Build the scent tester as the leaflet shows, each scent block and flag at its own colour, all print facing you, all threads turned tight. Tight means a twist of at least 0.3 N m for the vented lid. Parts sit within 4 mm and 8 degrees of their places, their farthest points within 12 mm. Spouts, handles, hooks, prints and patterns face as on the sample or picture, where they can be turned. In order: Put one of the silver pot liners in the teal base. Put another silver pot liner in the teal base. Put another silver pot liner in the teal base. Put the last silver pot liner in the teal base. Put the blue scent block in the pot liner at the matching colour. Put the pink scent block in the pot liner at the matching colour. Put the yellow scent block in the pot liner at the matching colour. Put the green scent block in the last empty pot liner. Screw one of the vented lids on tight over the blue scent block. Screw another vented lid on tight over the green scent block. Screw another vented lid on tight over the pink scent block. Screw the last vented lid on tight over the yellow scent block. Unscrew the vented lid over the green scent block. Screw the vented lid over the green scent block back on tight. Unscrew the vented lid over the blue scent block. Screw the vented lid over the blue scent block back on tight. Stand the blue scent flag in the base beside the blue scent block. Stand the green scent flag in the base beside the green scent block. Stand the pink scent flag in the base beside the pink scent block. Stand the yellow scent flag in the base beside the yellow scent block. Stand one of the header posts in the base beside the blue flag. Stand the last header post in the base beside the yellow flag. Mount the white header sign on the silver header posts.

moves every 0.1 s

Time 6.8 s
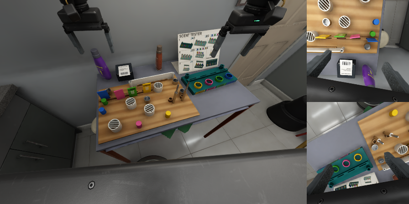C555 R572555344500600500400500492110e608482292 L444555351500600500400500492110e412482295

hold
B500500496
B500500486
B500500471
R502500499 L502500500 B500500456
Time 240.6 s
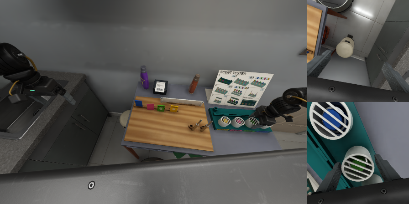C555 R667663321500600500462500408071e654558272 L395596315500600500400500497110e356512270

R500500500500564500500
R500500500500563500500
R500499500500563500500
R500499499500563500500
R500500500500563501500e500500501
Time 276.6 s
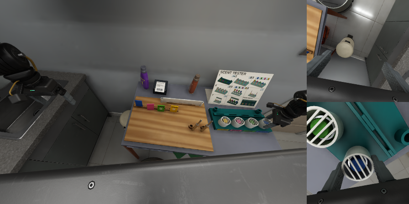C555 R689663320500600500551500586057e650560282 L395596315500600500400500497110e357512270

hold
hold
R500501500500500500514
hold
hold
hold
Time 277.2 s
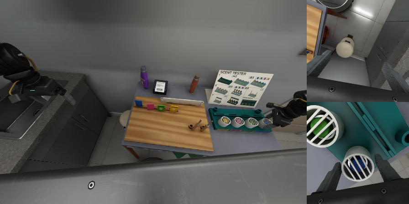C555 R689663320500600500551500586071e650560282 L395596315500600500400500497110e356512270

hold
hold
R499500500500514500500
R500500500500538500500
R500500500500556500500
R500500500500563500500
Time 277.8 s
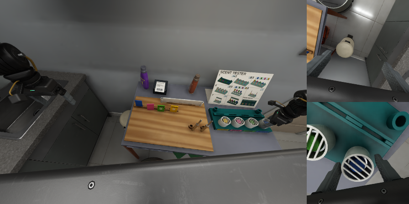C555 R689663320500600500583500555071e650562281 L395596315500600500400500497110e357512270

R500500500500563500500
R500499500500564500500
R500499500500563500500
R500500500500564500500
R500500499500564500500
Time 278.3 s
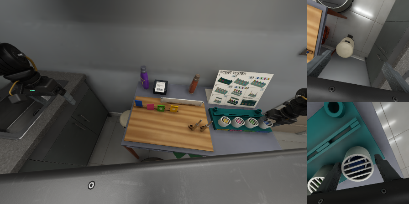C555 R689663320500600500587500450071e650565281 L395596315500600500400500497110e357512270

R500500500500564500500
R500500500500564500500
R499500500500563500500
R499500499500564500500
R500500500500563500500
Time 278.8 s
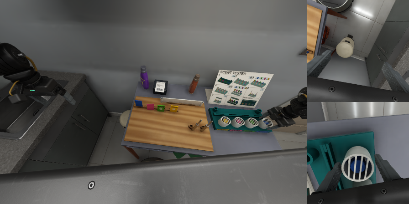C555 R689663320500600500493500400071e649568280 L395596315500600500400500497110e356512270

R500500500500563500500
R500500500500564501500
R500499499500564501500
R500500500500564500500
R500500500500563500500
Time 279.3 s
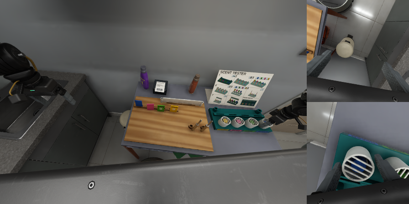C555 R689663320500600500407500463071e648571281 L395596315500600500400500497110e356512270

R499500500500564500500
R500499500500563500500
R500500500500564500500
R500500500500550500460
R499500499500526501460
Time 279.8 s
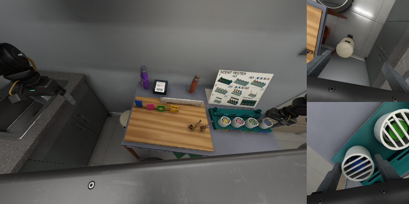C555 R689663320500600500422500563068e647574282 L395596315500600500400500497110e356512270

R500499500500508500460
R500499500500501500490
R500500500500486500490
R500500500500462500490
R500500500500444500500
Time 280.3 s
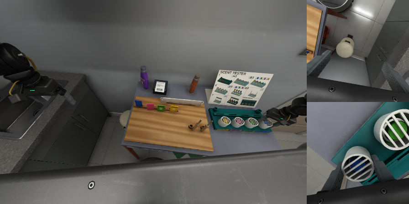C555 R689663320500600500414500550057e647574283 L395596315500600500400500497110e357512270

R500500500500437500500
R500500500500436500500e504492496
R500500500500437500500
R500500500500437500500
R500500500500436500500
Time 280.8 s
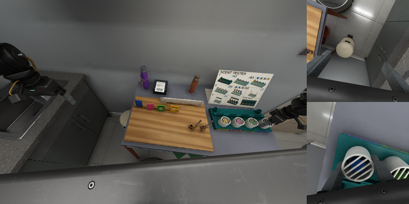C555 R689663320500600500417500445057e648570281 L395596315500600500400500497110e357512270

R500500500500437500500
R500500500500436500500
R500500500500437500500
R500500500500436500500
R500500500500436500500
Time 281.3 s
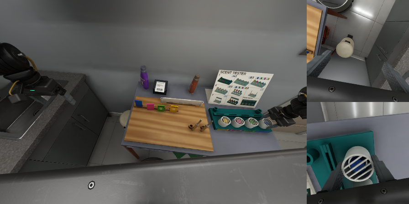C555 R689663320500600500513500401057e649567281 L395596315500600500400500497110e357512270

R500500500500437500500
R500500500500436500500
R500500500500436500500
R500500500500437500500
R500500500501436500500
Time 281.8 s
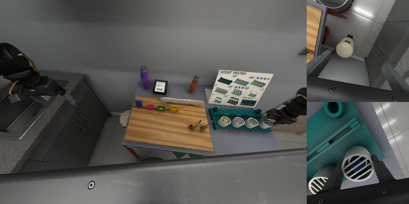C555 R689663320500600500595500469057e650564281 L395596315500600500400500497110e357512270

R500500500501437500500
R500500500500436500500
R500500500500436500500
R500500500501436500500
R500501500500451500500
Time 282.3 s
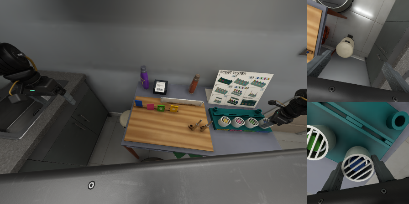C555 R689663320500600500569500572057e650561281 L395596315500600500400500497110e357512270

R500501500500474500500
hold
hold
hold
R500501500500500500514
hold
